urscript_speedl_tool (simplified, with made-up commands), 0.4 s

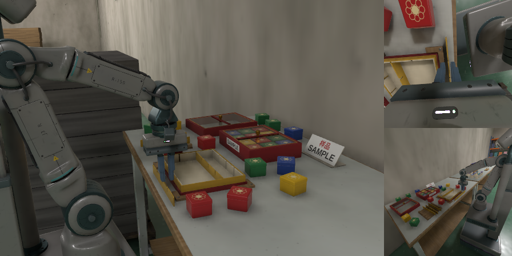R -81 392 913, 0 100 0, -95 1 -31, 13. Base. Camera 453, -1 27 96, 100 3 0

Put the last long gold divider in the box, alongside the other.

speedl(in_tool([-0.039, 0.002, 0.062, 0.00, 0.00, 0.00]), a=5)
rq_move(225)
set_base([0.000, 0.000, 0.000])
